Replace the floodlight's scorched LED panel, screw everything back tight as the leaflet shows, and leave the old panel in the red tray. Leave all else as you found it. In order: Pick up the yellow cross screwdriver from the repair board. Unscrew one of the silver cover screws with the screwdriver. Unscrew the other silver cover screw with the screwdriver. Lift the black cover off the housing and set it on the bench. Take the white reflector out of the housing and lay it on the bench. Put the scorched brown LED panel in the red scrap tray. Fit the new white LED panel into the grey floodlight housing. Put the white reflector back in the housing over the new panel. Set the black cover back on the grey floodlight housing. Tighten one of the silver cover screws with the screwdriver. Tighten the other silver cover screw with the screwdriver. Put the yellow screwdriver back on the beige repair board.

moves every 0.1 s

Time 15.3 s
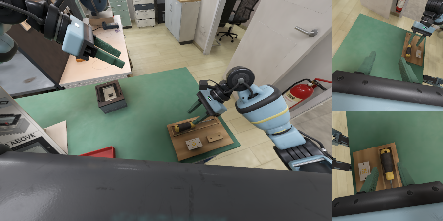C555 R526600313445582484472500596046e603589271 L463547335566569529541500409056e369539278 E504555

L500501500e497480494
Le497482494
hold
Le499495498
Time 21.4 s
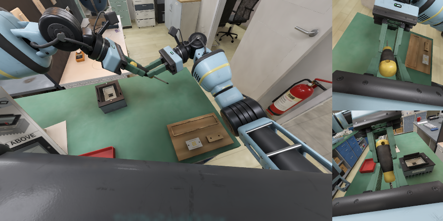C555 R480565343412526461460500592028e558571296 L476561341565569531542501409033e376535285 E504555

hold
hold
R500499500500500500522
hold
hold
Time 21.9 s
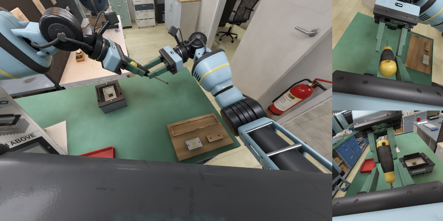C555 R480564343412526461460500592045e558571296 L476561342565569531542501409033e376535285 E504555

hold
R502500501
R511498505
R521494510
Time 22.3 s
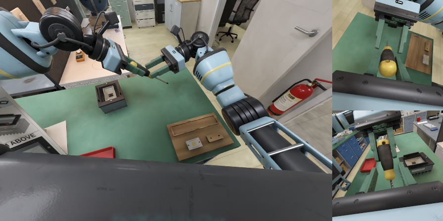C555 R483564344412526461460500592050e558570296 L476561342565569531542501409033e376535285 E504555

R530491513
R533491514 L498499500501502501500
R528492513 L490496500506510508500
R521494510 L480493501512519516500
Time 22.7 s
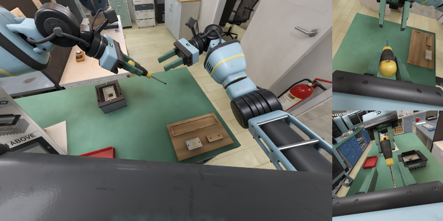C555 R496560350411526461460500592050e563564298 L473560342562573529532511406033e376534285 E504555

R511496505 L472491501515528523500e501485499
L467490501517534526500e503486501
R500500500 L463487500516539527500e505489503
L460487500513542528500
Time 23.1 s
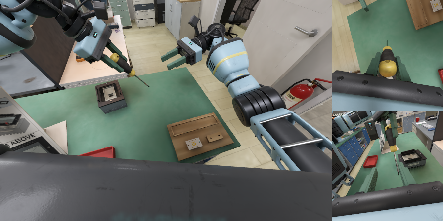C555 R498560351411526461460500592050e564562299 L458556342543588520472534410033e377529285 E504555

L459483501510545527500
L459486501506546526500
L458486501503547525500
L457486501500548523500e511484506
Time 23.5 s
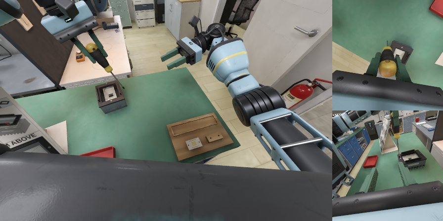C555 R498560351411526461460500592050e564562299 L440549342516598507412517456033e380524287 E504555

L463496502499549519500e507487503
L474512503499550513500e502490500
L485523503499547508500e499498499
L493522502500539503500
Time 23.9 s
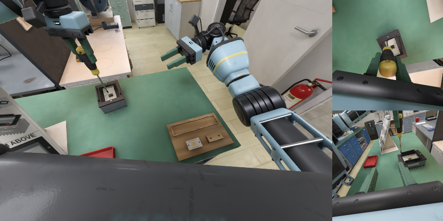C555 R498559351411526461460500592050e564562299 L430554343500600500403500524033e382520287 E504555

L498517501500526501500
L500506501500511500500
hold
hold
hold
